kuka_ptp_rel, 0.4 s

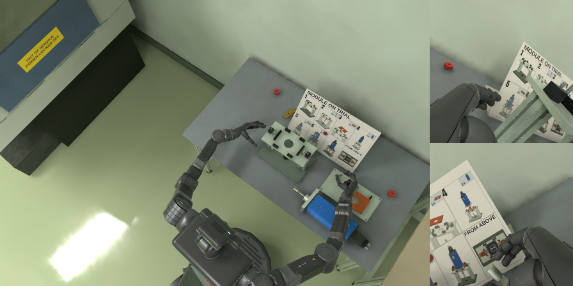R joints 68 25 -107 39 67 18 102, 720 -171 92, 41 83 -38, 90 -44 0, 32, tips 15 22 124, 24 69 125, 6 69 125, -10 40 67, -21 39 60. L joints 24 26 0 66 100 -46 -2, 603 276 135, 30 -92 -25, -96 -29 -6, 96, tips 15 12 123, 21 -106 124, 4 -106 125, -13 -107 122, -28 -104 102. Torso joints 325. Base. Camera -8 -238 2026, 21 32 -92, 68 -73 -10

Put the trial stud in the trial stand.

R: PTP_REL {A1 -0.01, A2 -0.01, A3 0.03, A4 -0.01, A5 -0.05, A6 -0.01, A7 0.02}
R: GRIP(22.1)
R: SET_thumb({thumb_x 0.1, thumb_y 2.3, thumb_z 0.0})
R: SET_index({index_x 0.0, index_y -4.9, index_z 0.0})
R: SET_middle({middle_x 0.0, middle_y -4.6, middle_z 0.0})
